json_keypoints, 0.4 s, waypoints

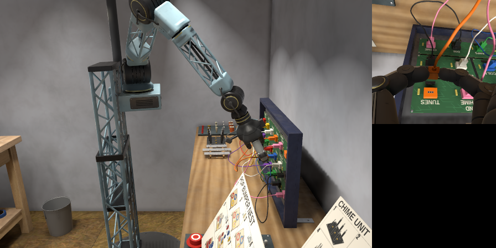R 571 -480 275, 45 0 -89, 9 100 4, 14, tips 0 -20 158, 30 124 158, 0 17 160, -30 120 160. Base. Camera 186 -1568 753, 7 96 -28, 100 -9 -5
{"arm": {"points": [517.5, -479.5, 382.6, 569.9, -497.0, 274.7, 572.9, -463.2, 276.0], "thumb": [0.0, -20.0, 157.7], "index": [30.3, 124.0, 157.7], "middle": [0.0, 17.3, 159.8], "ring": [-30.3, 120.4, 160.0]}, "base": [0.0, 0.0, 0.000]}

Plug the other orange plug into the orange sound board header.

{"arm": {"points": [547.0, -480.9, 384.3, 600.8, -493.0, 277.2, 602.6, -472.5, 277.7], "thumb": [0.0, -10.0, 152.2], "index": [30.3, 124.0, 157.8], "middle": [0.0, 2.6, 152.9], "ring": [-30.3, 120.7, 159.7]}, "base": [0.1, 0.0, 0.000]}
